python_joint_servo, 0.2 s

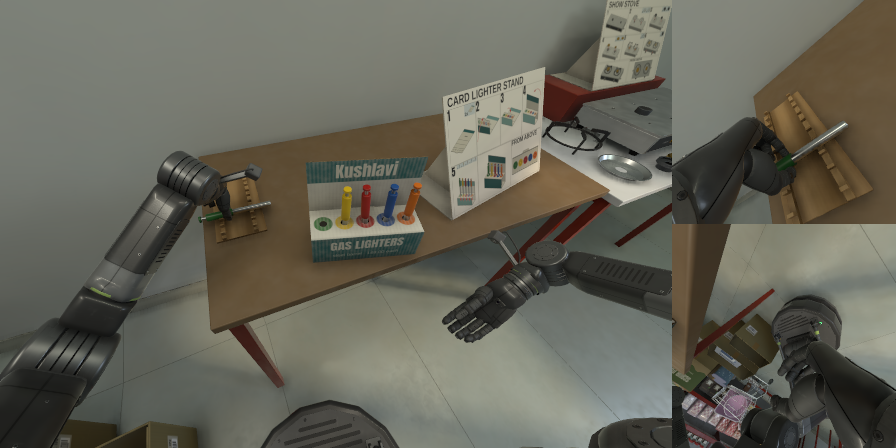R joints 36 86 -66 97 143 -73 54, 277 -315 -22, -29 95 8, 4 10 -99, 29, tips 15 25 125, 21 69 126, 4 69 125, -13 69 121, -27 72 109. L joints 58 19 -40 89 18 -90 45, 627 139 29, 4 0 -100, -99 -15 -4, 7, tips 15 -31 124, 16 -61 124, 7 -43 73, -10 -41 65, -21 -40 58. Torso joints 208. Base. Camera 138 -20 491, 64 -16 -75, -21 -98 3
right.servo_j([0.625, 1.495, -1.144, 1.685, 2.488, -1.270, 0.934])
right.gripper.move(0.029)
right.move_thumb(0.015, 0.025, 0.125)
right.move_index(0.021, 0.069, 0.126)
right.move_middle(0.004, 0.069, 0.125)
right.move_ring(-0.013, 0.069, 0.121)
right.move_little(-0.027, 0.072, 0.109)
left.servo_j([1.019, 0.328, -0.705, 1.556, 0.313, -1.569, 0.782])
left.gripper.move(0.007)
left.move_thumb(0.015, -0.031, 0.124)
left.move_index(0.016, -0.061, 0.124)
left.move_middle(0.007, -0.043, 0.073)
left.move_ring(-0.010, -0.041, 0.065)
left.move_little(-0.021, -0.040, 0.058)
torso.move(0.208)
base.move(0.000, 0.000, 0.000)

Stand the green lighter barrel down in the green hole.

right.gripper.move(0.030)
right.move_thumb(0.015, 0.024, 0.125)
right.move_index(0.021, 0.070, 0.126)
right.move_middle(0.004, 0.069, 0.126)
left.servo_j([1.038, 0.327, -0.698, 1.563, 0.322, -1.594, 0.776])
left.gripper.move(0.000)
left.move_thumb(0.016, -0.042, 0.120)
left.move_index(0.017, -0.052, 0.121)
left.move_middle(0.007, -0.043, 0.070)
left.move_ring(-0.010, -0.041, 0.062)
left.move_little(-0.020, -0.040, 0.056)
